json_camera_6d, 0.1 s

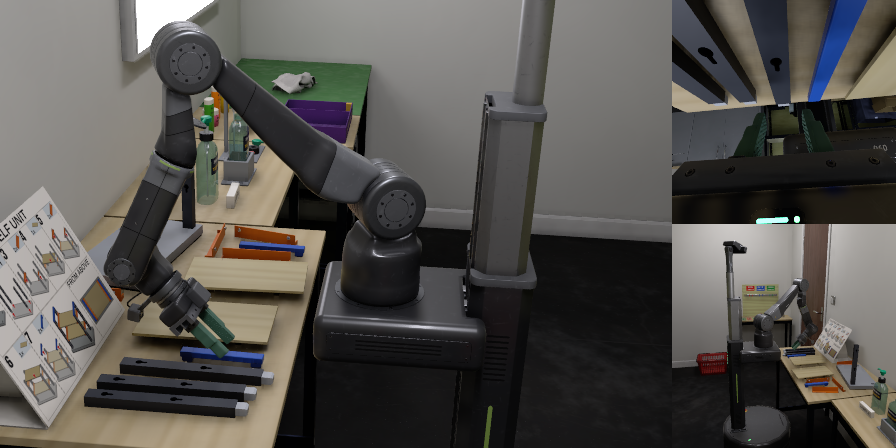R -201 212 1637, 68 71 20, 11 -37 92, 42. Base. Camera 1669, 3 -93 -37
{"arm": {"position": [-0.201, 0.212, 1.637], "rotation": [-0.726, 0.603, 0.331, 0.114, -0.369, 0.923], "gripper": 0.042}, "base": [0.000, 0.000, 0.000]}

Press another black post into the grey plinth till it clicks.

{"arm": {"position": [-0.201, 0.212, 1.637], "rotation": [-0.726, 0.603, 0.331, 0.114, -0.369, 0.922], "gripper": 0.042}, "base": [0.000, 0.000, 0.000]}
